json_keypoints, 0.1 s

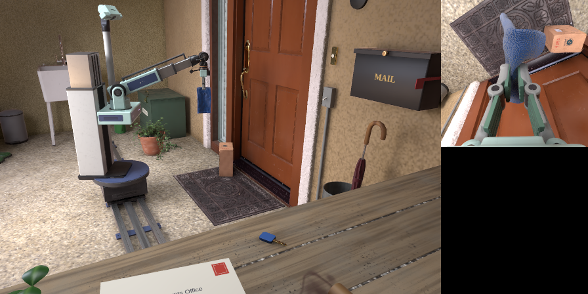R 660 114 872, 0 0 -100, 1 100 0, 8. Base. Camera 715 -2349 1291, 3 94 -34, 100 -3 0
{"arm": {"points": [660.2, 114.0, 991.6, 660.2, 100.1, 871.6, 660.6, 128.3, 871.7]}, "base": [0.0, 0.0, 0.000]}

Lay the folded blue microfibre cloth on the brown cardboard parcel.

{"arm": {"points": [664.1, 119.0, 982.6, 664.2, 106.3, 862.6, 664.4, 132.3, 862.7]}, "base": [0.1, -0.1, 0.000]}
